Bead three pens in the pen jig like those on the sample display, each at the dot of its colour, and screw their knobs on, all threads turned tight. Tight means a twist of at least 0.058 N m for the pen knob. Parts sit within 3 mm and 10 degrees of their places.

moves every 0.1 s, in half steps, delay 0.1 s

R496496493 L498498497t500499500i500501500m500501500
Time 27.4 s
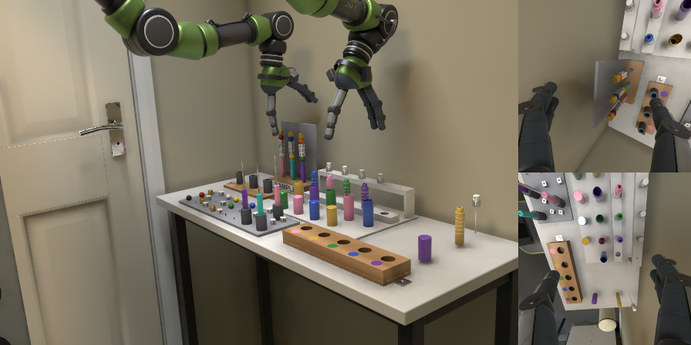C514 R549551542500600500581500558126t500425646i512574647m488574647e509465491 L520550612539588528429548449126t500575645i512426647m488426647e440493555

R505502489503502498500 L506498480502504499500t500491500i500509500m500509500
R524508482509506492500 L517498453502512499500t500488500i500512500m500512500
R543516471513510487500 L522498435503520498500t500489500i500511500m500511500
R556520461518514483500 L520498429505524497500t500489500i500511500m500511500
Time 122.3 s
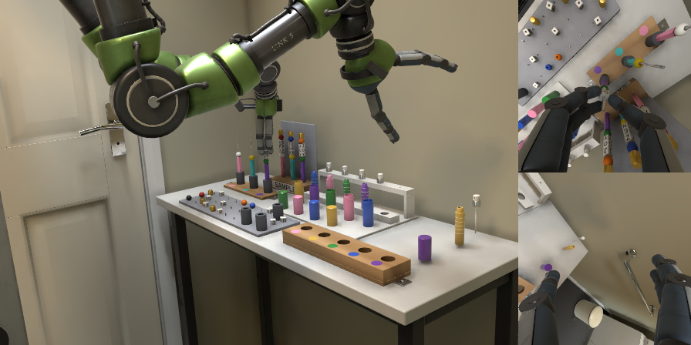C514 R567531483577558526561421495126t500425646i512574647m488574647e460519441 L500572611494600499517502598008t500514646i512486647m488492646e426506551

Lm500494501
Li500500499m500495501
hold
L499496498
L499480498
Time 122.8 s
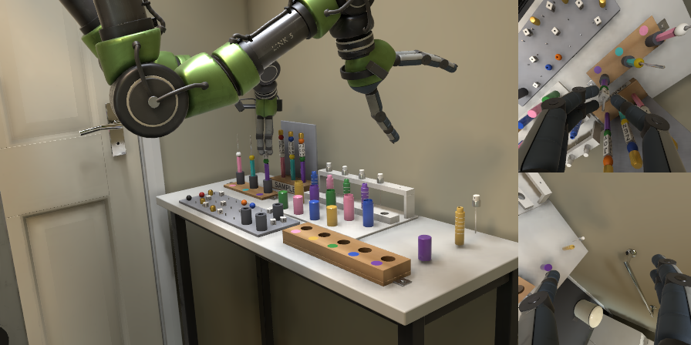C514 R567531483577558526561421495126t500425646i512574647m488574647e460519441 L500572611494600499517502598016t500517646i512484647m488485647e426506551

L499458498
L497428485500498500500
L497406466499494498500
L499408429501490497500
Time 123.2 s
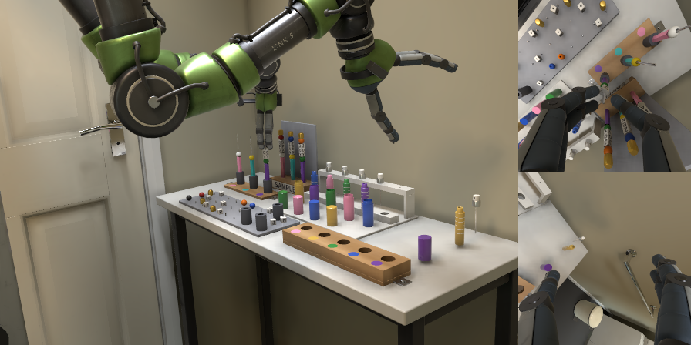C514 R567531483577558526561421495126t500425646i512574647m488574647e460519441 L501565610494600499517502599016t500517646i512484647m488485647e425506550

L500426397501484497500
L500462373502478499500
L501496363502474499500
L501532363501472497500
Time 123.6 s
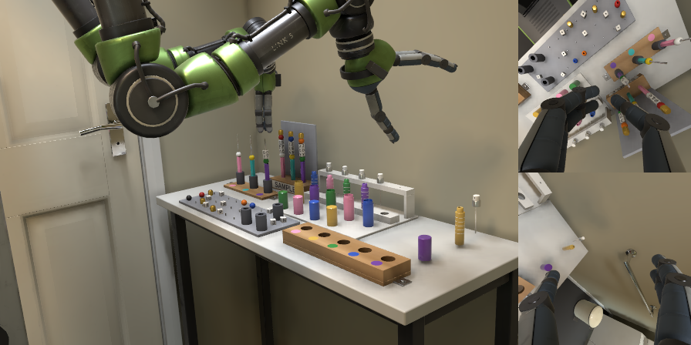C514 R567531483577558526561421495126t500425646i512574647m488574647e460519441 L501554596496600499510501600016t500517646i512484647m488485647e423509544

L501558370501470497500
L499578379499470498500
L498586384501468497500
L499592386501470497500
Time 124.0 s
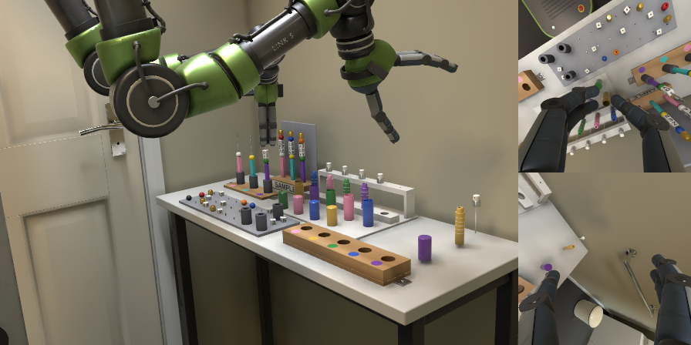C514 R567531483577558526561421495126t500425646i512574647m488574647e460519441 L501564573497600500491500600016t500517646i512484647m488485647e420511535

L499592386501470497500
L500590390501474497500
L500586395499476496500
L499572412499482496500
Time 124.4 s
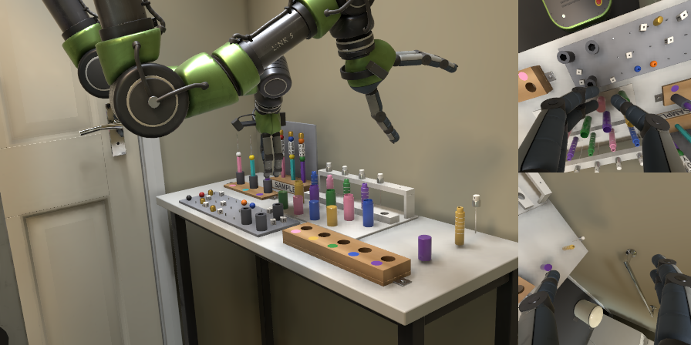C514 R567531483577558526561421495126t500425646i512574647m488574647e460519441 L502579554499600500475499597016t500517646i512484647m488485647e422511529

L498554435499486498500
L497534459
L497518478
L498508489
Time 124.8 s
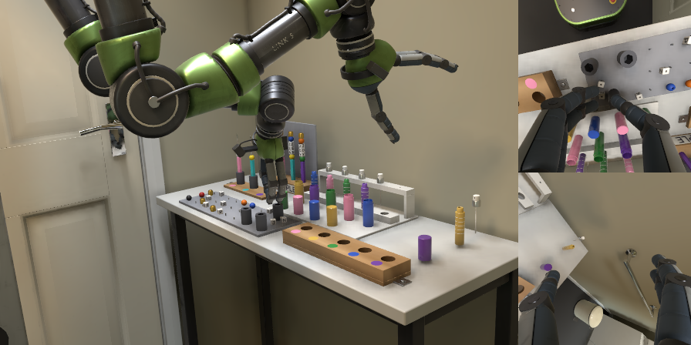C514 R567531483577558526561421495126t500425646i512574647m488574647e460519441 L502588543500600500468500595016t500517646i512484647m488485647e424510526

hold
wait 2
L497498499
L497500499
L496512501500496500500
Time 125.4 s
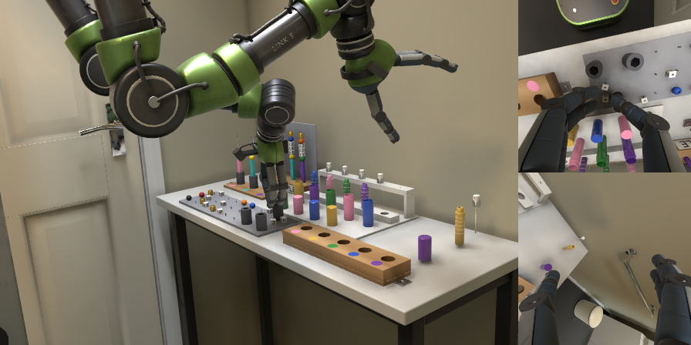C514 R567531483577558526561421495126t500425646i512574647m488574647e460519441 L502588542500600500467500595016t500517646i512484647m488485647e424510526

L495526503500494500500
L495540503499492498500
L495548503499492498500
L497544502
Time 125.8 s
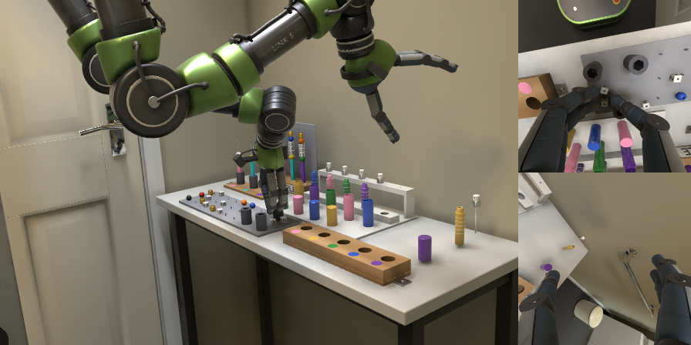C514 R567531483577558526561421495126t500425646i512574647m488574647e460519441 L502594543500600500464500593016t500517646i512484647m488485647e426509527

L498536501
L498524501
L497514499502500499500
L497506499
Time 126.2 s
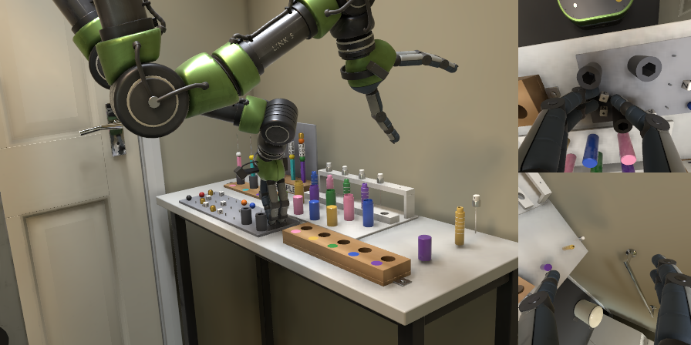C514 R567531483577558526561421495126t500425646i512574647m488574647e460519441 L502599543500600500463500593016t500517646i512484647m488485647e429507527

hold
hold
Lt500500499
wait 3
Lt500498500i500502500m500502500
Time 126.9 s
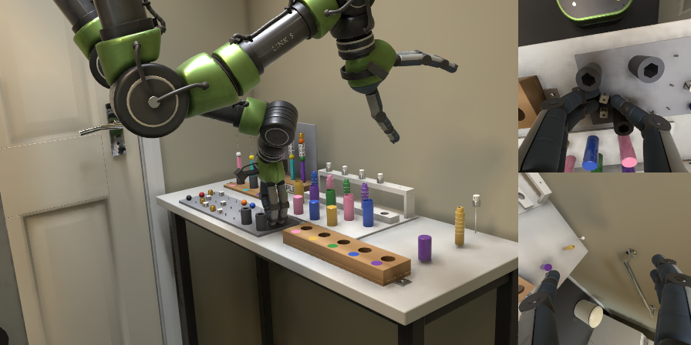C514 R567531483577558526561421495126t500425646i512574647m488574647e460519441 L502600543500600500463500593015t500517645i512485646m488485647e429507526

Lt500496500i500505500m500505500
hold
Lt500496500i500505500m500505500
Lt500496500i500505500m500505500
Lt500501500i500501500m500505500
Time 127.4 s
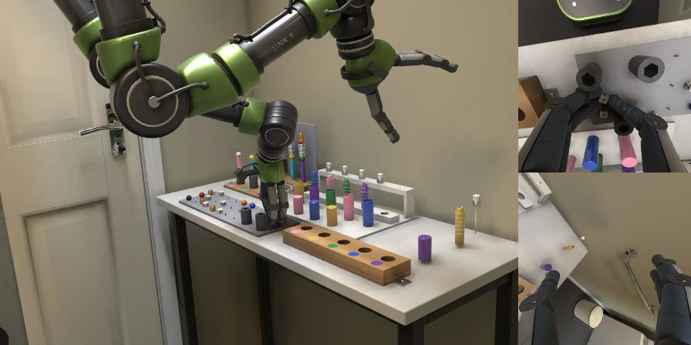C514 R567531483577558526561421495126t500425646i512574647m488574647e460519441 L502599543500600500463500593007t500513645i512489647m488490647e429507526

Lm500505500
Lt500498499i500503499m500501499
Lt500494498i500505498m500502498
Lt500495499i500504499m500500499
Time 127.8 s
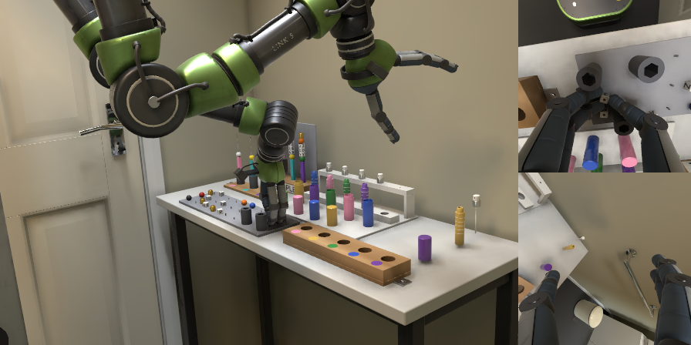C514 R567531483577558526561421495126t500425646i512574647m488574647e460519441 L502599543500600500463500593005t500513645i512489647m488493646e429507526

Lm500501499
Lt500498500
L498496501
L498494501i500504498
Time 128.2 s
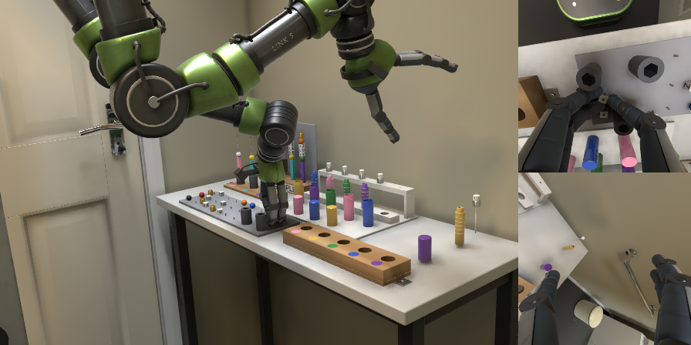C514 R567531483577558526561421495126t500425646i512574647m488574647e460519441 L502599543500600500463500593004t500512645i512489647m488493646e429507526

L497490499
hold
L497494499
Lt500497499i500504499
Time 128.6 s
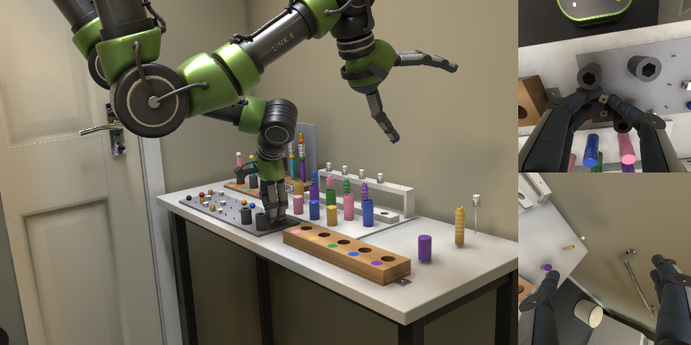C514 R567531483577558526561421495126t500425646i512574647m488574647e460519441 L501598543500600500463500593004t500512646i512489647m488494645e429508526

hold
L498498501
Lt500496498i500505498
hold
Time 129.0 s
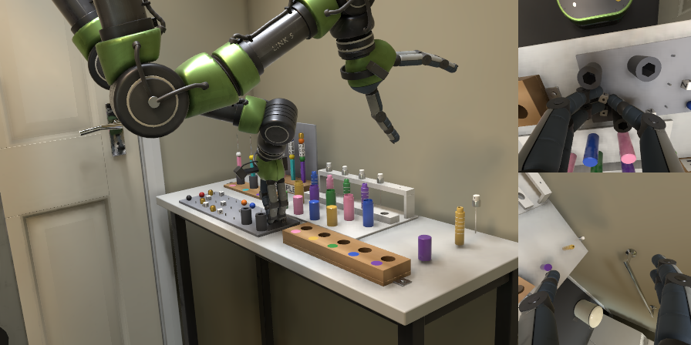C514 R567531483577558526561421495126t500425646i512574647m488574647e460519441 L502598543500600500463500593004t500512645i512489647m488494645e429508526

hold
hold
L497498502
hold
hold
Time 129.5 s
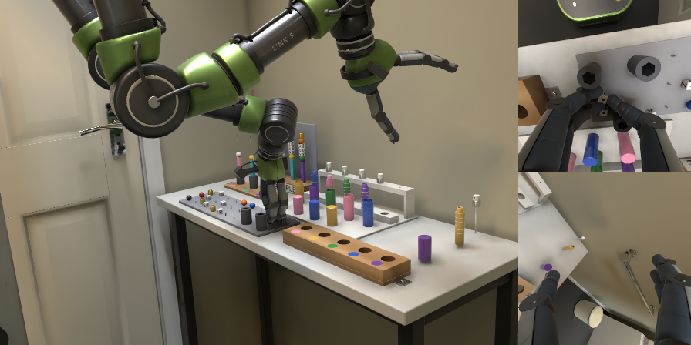C514 R567531483577558526561421495126t500425646i512574647m488574647e460519441 L502598543500600500463500593003t500512645i512489647m488493646e428508527

hold
L497478499
L497452502
L498418511
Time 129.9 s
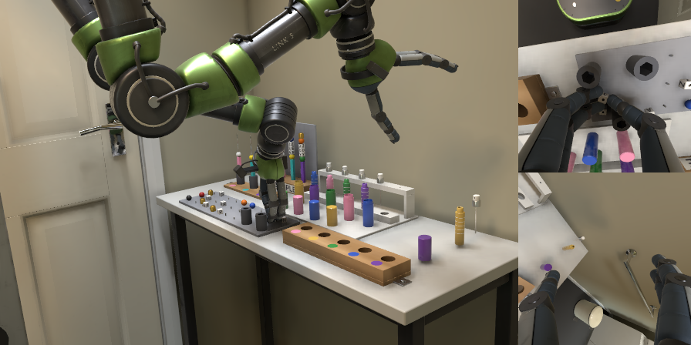C514 R567531483577558526561421495126t500425646i512574647m488574647e460519441 L501597543500600500463500593003t500512645i512489647m488493646e428508527

L498392526
L498374540
L496368553
L495372568
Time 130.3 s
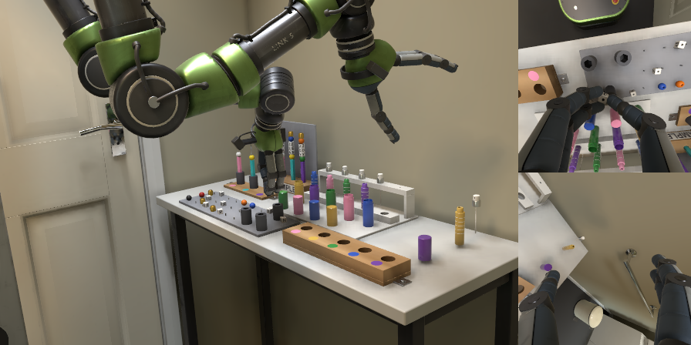C514 R567531483577558526561421495126t500425646i512574647m488574647e460519441 L502577548501600500463500593003t500512645i512489647m488493646e422511528

L494382583
L494404604498494501500
L495428620498486501500
L495456635500470500500i500506498m500500501
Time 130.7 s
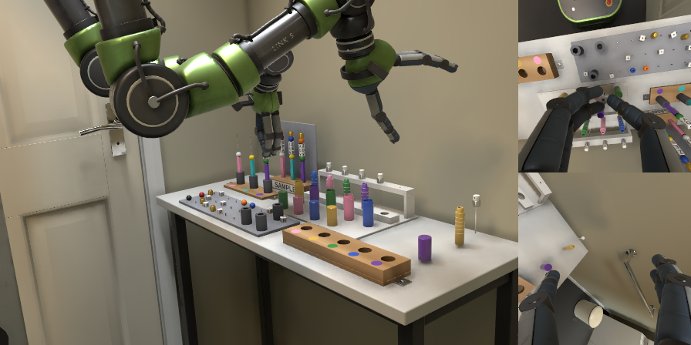C514 R567531483577558526561421495126t500425646i512574647m488574647e460519441 L501560564500600499460501592003t500512645i512489647m488493646e423511533

L495476642499454498500
L494490648499438498500
L494496648498430497500
L495498645498430497500
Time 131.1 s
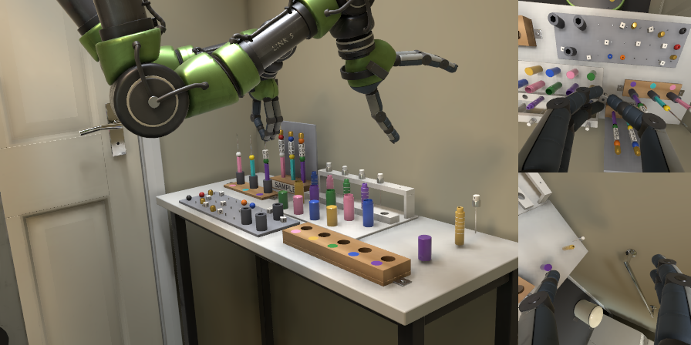C514 R567531483577558526561421495126t500425646i512574647m488574647e460519441 L501558587502600498435502576004t500512645i512489647m488493647e430505544

L494498636499436498500
L495496609499452498500
L495496580499468498500
L496498545499482498500
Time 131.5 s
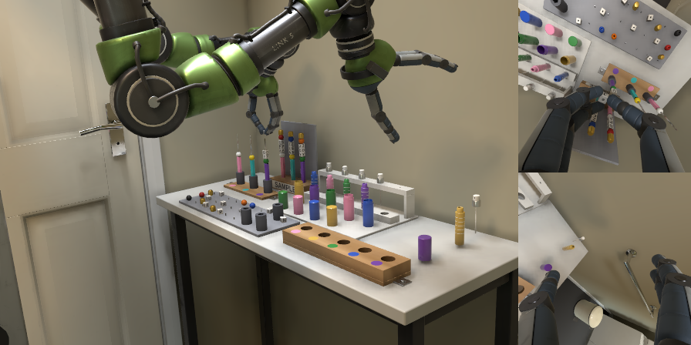C514 R567531483577558526561421495126t500425646i512574647m488574647e460519441 L501558607503600498415504553004t500512645i512489647m488493647e438496557

L498498526
L497498509500496500500
L498498504
hold
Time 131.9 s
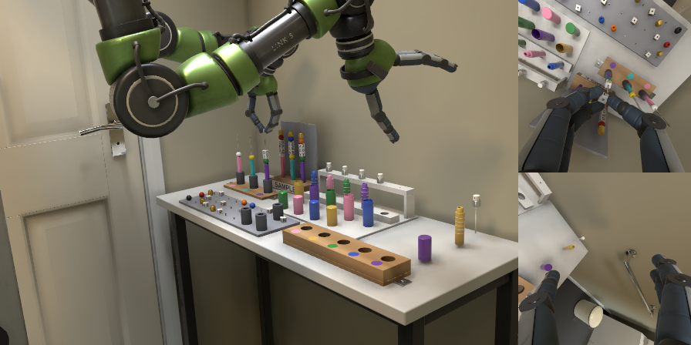C514 R567531483577558526561421495126t500425646i512574647m488574647e460519441 L500558610503600497413504549004t500512645i512489647m488493647e439494559

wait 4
L498498497
hold
hold
hold
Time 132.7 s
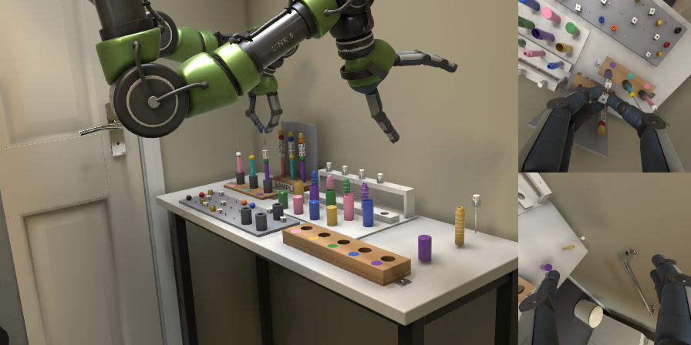C514 R567531483577558526561421495126t500425646i512574647m488574647e460519441 L500558610503600498413504549004t500512645i512489647m488493647e439494559

L494508502501500497500
L488516503501500494500
L486524504
L489524502
L494532502
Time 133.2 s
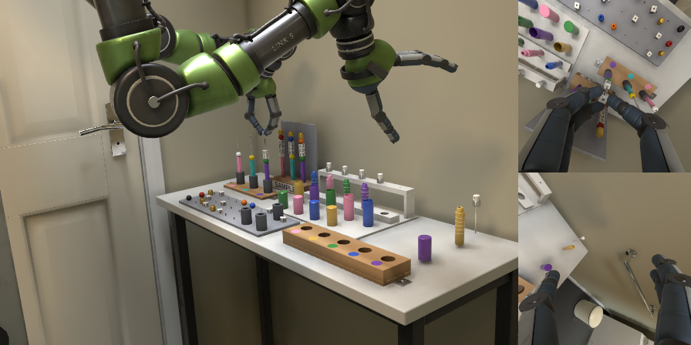C514 R567531483577558526561421495126t500425646i512574647m488574647e460519441 L499560610506600498413506549004t500512645i512489647m488493647e437496559

L496538501
L496540501
L497534499
L497524499
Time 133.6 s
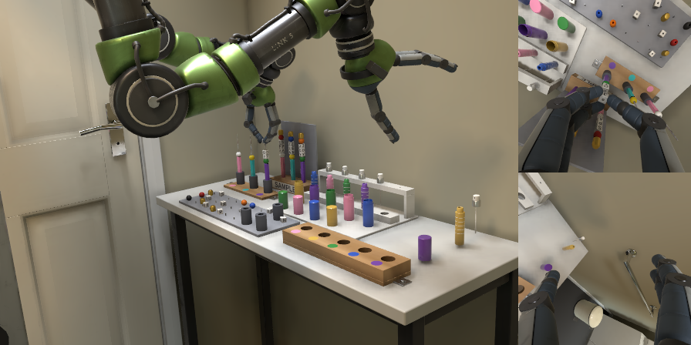C514 R567531483577558526561421495126t500425646i512574647m488574647e460519441 L499567611506600498413506549004t500512645i512489647m488493647e438495559

L497514499
hold
hold
hold
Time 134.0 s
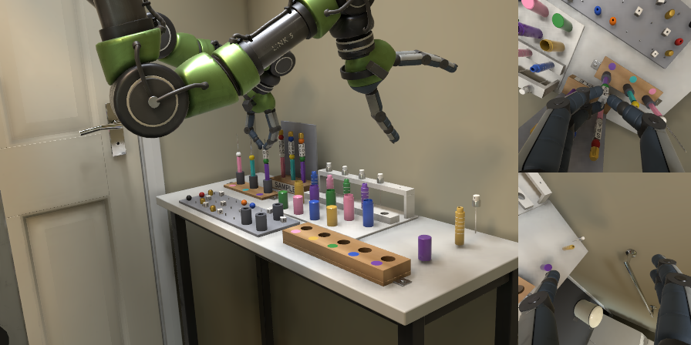C514 R567531483577558526561421495126t500425646i512574647m488574647e460519441 L499569611506600498413506549004t500512645i512489647m488493647e438494559

Lm500501499
Lt500498500i500503499
Lt500501500i500499500m500499500
Lt500502500i500498500m500498501
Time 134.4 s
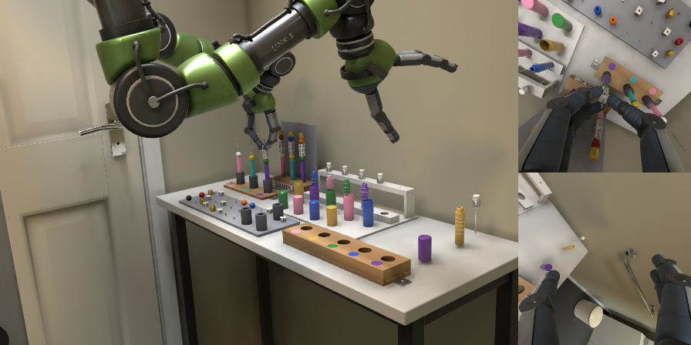C514 R567531483577558526561421495126t500425646i512574647m488574647e460519441 L499569611506600498413506549004t500512645i512489647m488493646e438494559

Lt500503500i500497500m500496501
Lt500504500i500496500m500495501
Li500496500m500495500
Lt500501500m500494500
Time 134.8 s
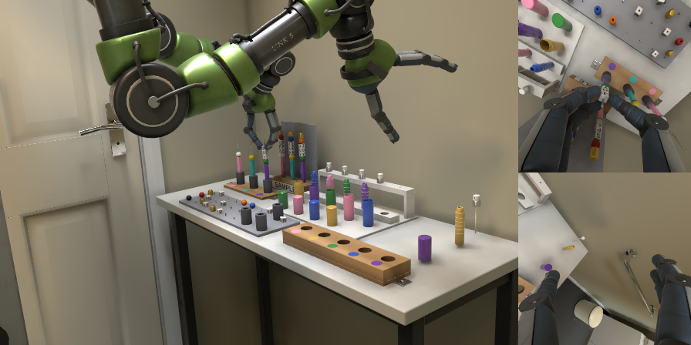C514 R567531483577558526561421495126t500425646i512574647m488574647e460519441 L499569611506600498413506549011t500516645i512486647m488489647e438494559

Lt500501500
hold
hold
L497486499i500501499
L497466499
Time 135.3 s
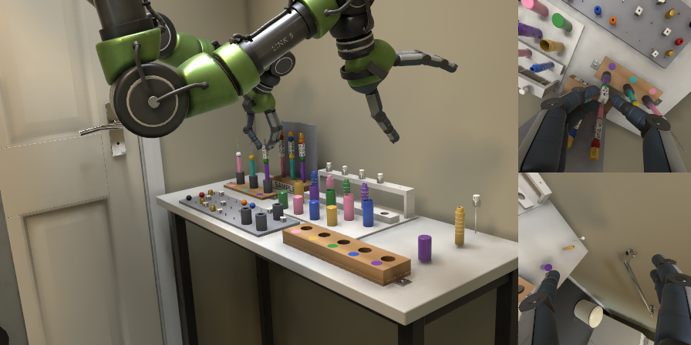C514 R567531483577558526561421495126t500425646i512574647m488574647e460519441 L499569611506600498413506549016t500517645i512483647m488484647e438494559

L488456482500502500500
L474460457500506500500
L461494433502510503500
L455536420503516505500
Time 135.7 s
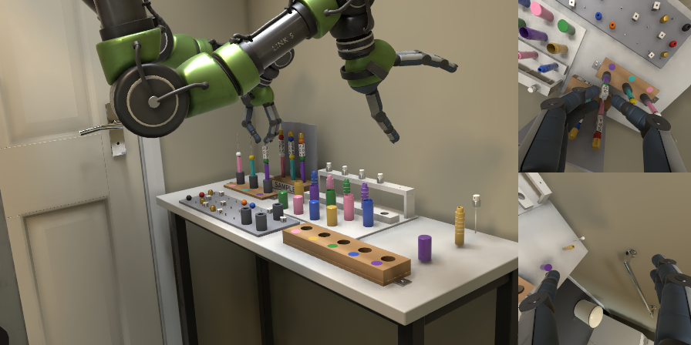C514 R567531483577558526561421495126t500425646i512574647m488574647e460519441 L497563607506600498414506551016t500517645i512485646m488484647e433500555

L453574418504520507500
L454596420503524508500
L456602426504524507500
L457602428502522506500
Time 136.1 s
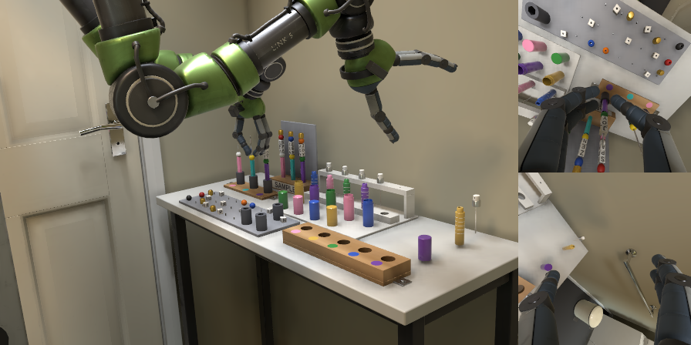C514 R567531483577558526561421495126t500425646i512574647m488574647e460519441 L490575594502600500420501560016t500517645i512485646m488484647e424508546

L464588438502518503500
L471566452502512503500
L480540470
L489522483501504502500
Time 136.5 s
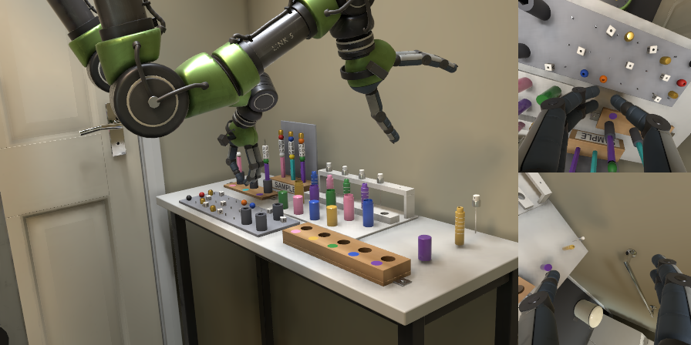C514 R567531483577558526561421495126t500425646i512574647m488574647e460519441 L484588585499600501426498568016t500517645i512485646m488484647e420511541

L495512492
hold
L497500499
hold
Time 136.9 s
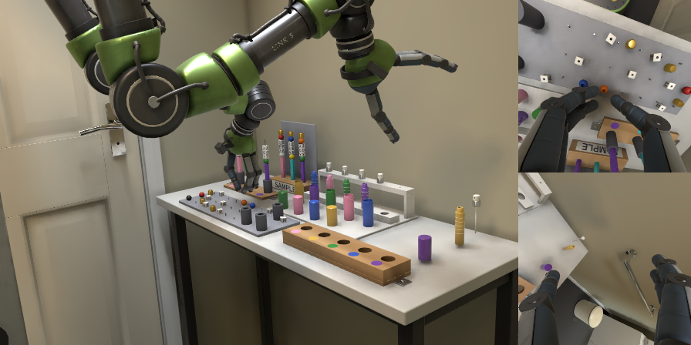C514 R567531483577558526561421495126t500425646i512574647m488574647e460519441 L484591583498600502427498569016t500517645i512485646m488484647e419511540

hold
hold
L497510502
L497524502
L495536503
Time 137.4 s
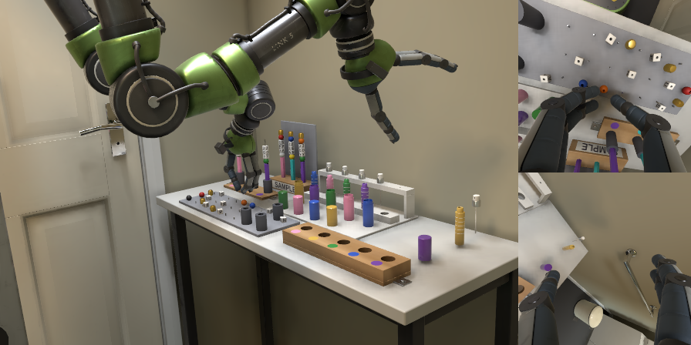C514 R567531483577558526561421495126t500425646i512574647m488574647e460519441 L483591583499600501427498569016t500517645i512485646m488484647e420511541

L497540502
L497536502
L497528499
L496518498
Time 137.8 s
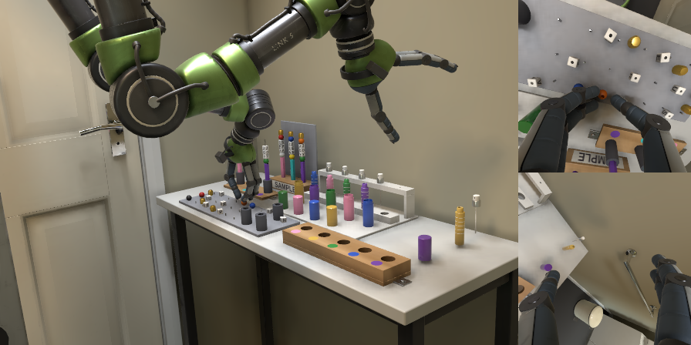C514 R567531483577558526561421495126t500425646i512574647m488574647e460519441 L483598584498600501427498569016t500517645i512485646m488484647e422510542

hold
hold
hold
Lm500499500
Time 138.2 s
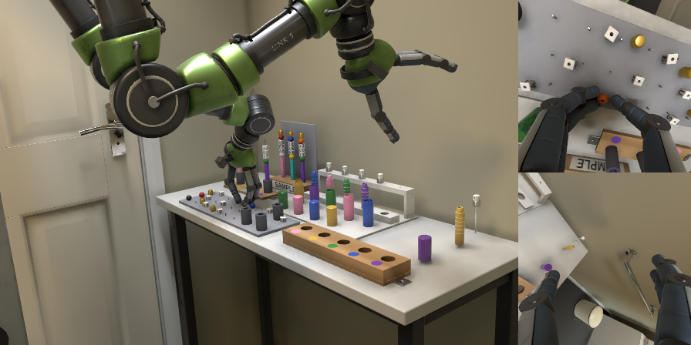C514 R567531483577558526561421495126t500425646i512574647m488574647e460519441 L483600584499600501427498569015t500517645i512485646m488485646e422509542

hold
L498500501
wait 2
L498500501m500499500
hold
Lm500498500
hold
Lt500497500i500503500m500503500
Lt500496500i500504500
Lt500496500
Lt500496500i500504500m500504500
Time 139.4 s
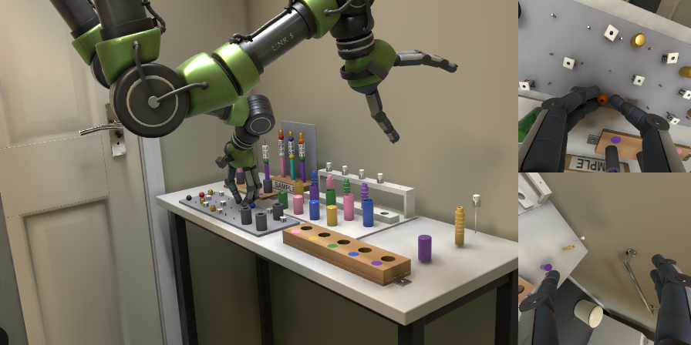C514 R567531483577558526561421495126t500425646i512574647m488574647e460519441 L483600584499600501427498569011t500514645i512487646m488485646e423509542

Lt500496500i500504500m500504500
Lt500496500i500504500m500504500
Lt500501500i500499500m500505500
Lt500499500i500501500m500501500
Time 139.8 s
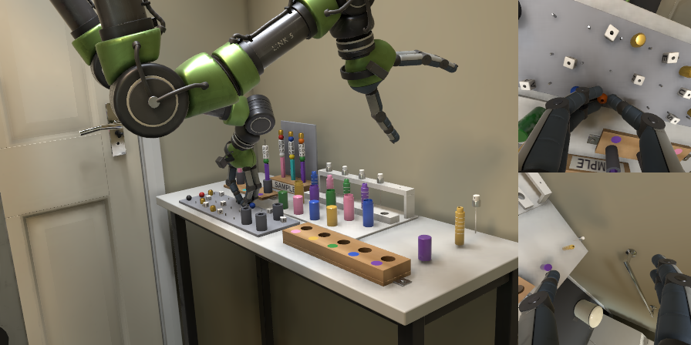C514 R567531483577558526561421495126t500425646i512574647m488574647e460519441 L483599584499600501427498569006t500512646i512489647m488488647e423509542

Lt500496498i500503499m500502499
Lt500495498
Lt500495498i500504499
L497502499
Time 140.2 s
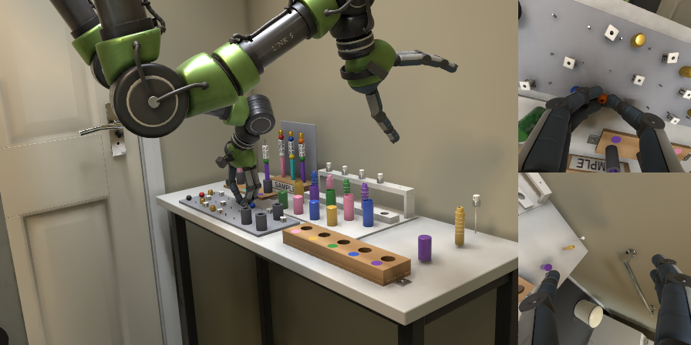C514 R567531483577558526561421495126t500425646i512574647m488574647e460519441 L483599584499600501427498569005t500511645i512489647m488489647e423509542

L497504499t500497499m500503499
hold
hold
L496500501
